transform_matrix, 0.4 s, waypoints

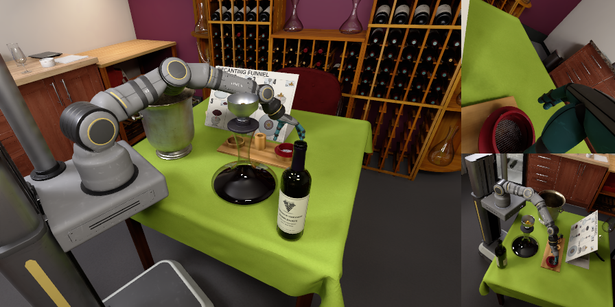R 681 -132 97, 0 0 -100, 74 -67 0, 81, tips 12 -10 103, 18 89 104, 3 89 105. Base. Camera -48 -647 611, 54 64 -55, 75 -66 -4
matrix: 0.668 0.744 0.003 0.681 0.744 -0.668 0.004 -0.132 0.005 -0.001 -1.000 0.097; gripper: 0.081; thumb: 0.012 -0.010 0.103; index: 0.018 0.089 0.104; middle: 0.003 0.089 0.105
base: 0.000 0.000 0.000

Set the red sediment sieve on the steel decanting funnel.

matrix: 0.668 0.744 0.004 0.679 0.744 -0.668 0.004 -0.133 0.005 0.001 -1.000 0.055; thumb: 0.012 -0.011 0.103; index: 0.018 0.090 0.104
